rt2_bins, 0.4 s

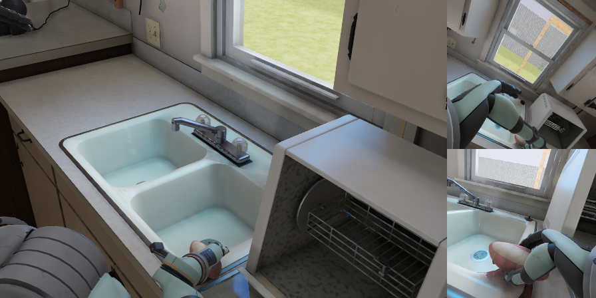R 475 -259 31, 52 31 -80, 73 -64 22, 46, tips 13 9 105, 18 69 106, 3 67 106. L 434 111 552, -21 -94 -27, -97 17 15, 81, tips 13 10 103, 18 -89 104, 3 -89 105. Camera -279 -526 811, 82 25 -52, 29 -96 1

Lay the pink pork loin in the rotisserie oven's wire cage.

0 128 128 129 128 128 128 161 129 136 126 128 127 127 128 130 127 128 128 128 128 128 128 0 128 128 128 128 128 128 128 128 128
